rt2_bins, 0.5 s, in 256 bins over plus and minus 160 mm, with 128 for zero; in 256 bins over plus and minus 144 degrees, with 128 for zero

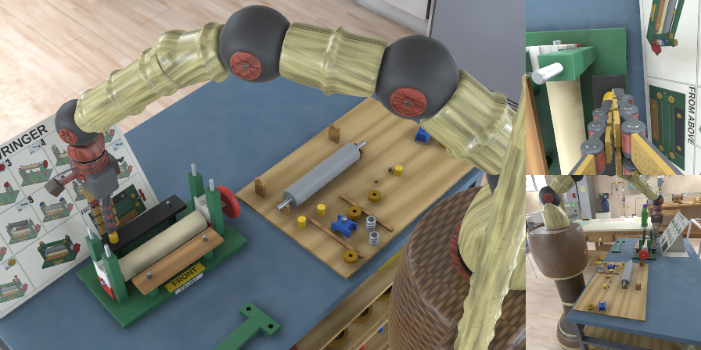R 706 350 976, -1 0 -100, 100 -6 -1, 0. Base. Camera -245 782 2110, 52 -47 -71, -70 -71 -4

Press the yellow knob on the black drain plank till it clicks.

0 128 128 120 128 128 128 255 128 128 128
